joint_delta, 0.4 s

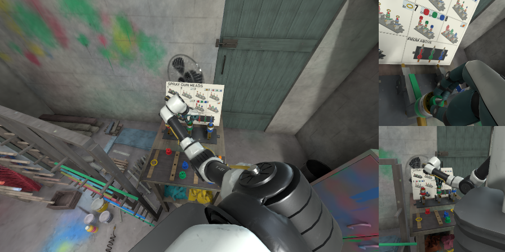R joints 32 14 76 -25 -100 73, 513 -438 973, 0 0 -100, 7 -100 0, 13, tips 16 33 125, 23 61 126, 8 61 126, -10 43 56, -22 42 51. Torso joints 433. Base. Head -40 45. Camera 58 -56 1538, 54 -45 -71, -64 -77 0

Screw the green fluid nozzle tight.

R531492450478464578487t506535483i497482493m497481490r500500500l501499501 B500500500
